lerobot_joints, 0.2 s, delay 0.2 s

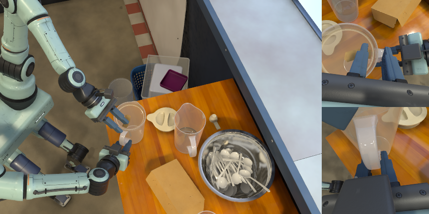R joints 1 55 33 68 11 54 -96, 429 134 68, -16 83 -54, 98 20 2, 22. L joints 102 -4 117 121 99 -22 76, 416 150 173, 71 0 -70, 0 -100 0, 28. Torso joints 211. Camera 770 -187 1101, -25 43 -86, 87 49 -1
{"right_j1.pos": 0.8, "right_j2.pos": 55.4, "right_j3.pos": 32.5, "right_j4.pos": 67.9, "right_j5.pos": 10.9, "right_j6.pos": 54.1, "right_j7.pos": -95.9, "right_grip.pos": 23, "left_j1.pos": 101.8, "left_j2.pos": -4.1, "left_j3.pos": 117.0, "left_j4.pos": 121.2, "left_j5.pos": 98.6, "left_j6.pos": -22.1, "left_j7.pos": 76.1, "left_grip.pos": 30, "t1.pos": 211.1}

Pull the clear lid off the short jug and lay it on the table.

{"right_j1.pos": 0.9, "right_j2.pos": 55.4, "right_j3.pos": 32.7, "right_j4.pos": 67.9, "right_j5.pos": 11.0, "right_j6.pos": 54.2, "right_j7.pos": -96.0, "right_grip.pos": 0, "left_j1.pos": 102.0, "left_j2.pos": -4.1, "left_j3.pos": 117.1, "left_j4.pos": 120.9, "left_j5.pos": 100.8, "left_j6.pos": -22.1, "left_j7.pos": 74.1, "left_grip.pos": 0, "t1.pos": 211.1}
